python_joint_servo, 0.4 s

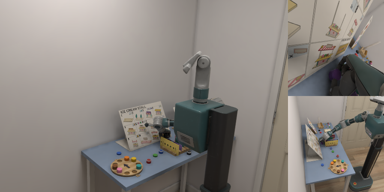R joints 44 36 -59 79 19 -97 95, 569 -289 12, -14 -9 -99, 45 -89 1, 16, tips 17 25 107, 17 68 108, 6 45 63, -10 42 56, -22 42 51. Torso joints 751. Base. Camera -730 1030 910, 73 -62 -28, -64 -77 4
arm.servo_j([0.768, 0.632, -1.030, 1.386, 0.324, -1.702, 1.653])
arm.gripper.move(0.016)
arm.move_thumb(0.017, 0.025, 0.107)
arm.move_index(0.017, 0.068, 0.108)
arm.move_middle(0.006, 0.045, 0.063)
arm.move_ring(-0.010, 0.042, 0.056)
arm.move_little(-0.022, 0.042, 0.051)
torso.move(0.751)
base.move(0.000, 0.000, 0.000)

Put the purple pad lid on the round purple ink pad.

arm.servo_j([0.773, 0.636, -1.025, 1.399, 0.328, -1.714, 1.649])
arm.gripper.move(0.021)
arm.move_thumb(0.017, 0.021, 0.107)
arm.move_index(0.017, 0.071, 0.108)
arm.move_ring(-0.010, 0.042, 0.057)
arm.move_little(-0.021, 0.042, 0.051)
